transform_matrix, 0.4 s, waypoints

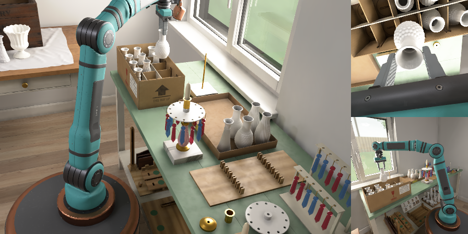R 647 359 314, 0 0 -100, 18 98 0, 45. Base. Camera -269 -1169 962, 47 69 -55, 85 -53 6
matrix: -0.983 0.182 0.001 0.647 0.182 0.983 -0.005 0.359 -0.001 -0.005 -1.000 0.314; gripper: 0.045
base: 0.000 0.000 0.000

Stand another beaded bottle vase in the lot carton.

matrix: -0.983 0.182 0.001 0.647 0.182 0.983 -0.005 0.360 -0.002 -0.005 -1.000 0.215; gripper: 0.035
